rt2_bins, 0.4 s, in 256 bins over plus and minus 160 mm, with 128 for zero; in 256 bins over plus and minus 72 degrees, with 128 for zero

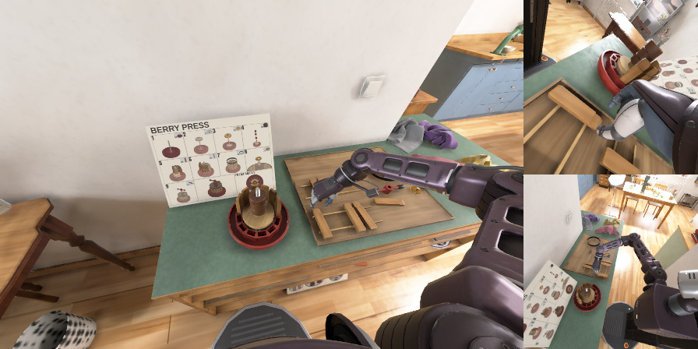R 414 -274 867, 0 0 -100, 0 100 0, 23, tips 13 15 104, 13 64 105, 5 36 62, -8 34 55, -18 34 49. Base. Camera 129 -18 1378, 67 -13 -74, -19 -98 0

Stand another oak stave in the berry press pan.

0 129 128 120 128 128 128 182 128 128 128 128 128 128 128 128 128 128 128 128 128 128 128 128 128 128
